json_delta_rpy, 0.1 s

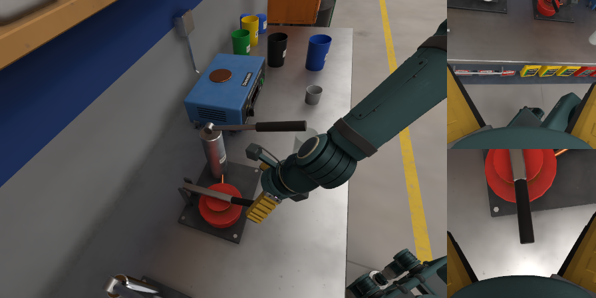R 486 -487 194, 39 -39 -84, -70 -71 0, 87. L 332 87 502, 45 -69 -56, -81 -58 7, 87. Camera 611 -281 655, -18 -61 -77, -90 41 -11

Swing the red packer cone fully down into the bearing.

{"right": {"position": {"x": -1.0, "y": 1.0, "z": 9.2}, "rotation": {"roll": -0.5, "pitch": -0.5, "yaw": 0.0}, "grip": 0.99}}
